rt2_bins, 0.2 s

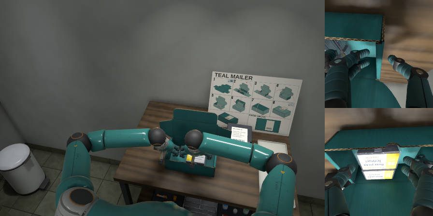R 525 -21 882, 41 1 -91, -2 100 0, 98, tips 0 -58 146, 12 57 147, -12 57 146. L 541 112 858, 45 -5 -89, 1 100 -5, 37, tips 0 28 146, 12 -27 147, -12 -27 146. Base. Camera -189 -107 1791, 72 23 -65, 26 -96 -6

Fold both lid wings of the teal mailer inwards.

0 128 121 145 122 137 143 100 128 131 128 128 123 128 128 123 128 127 127 148 125 136 126 179 128 128 128 128 128 128 128 128 128 128 128 128
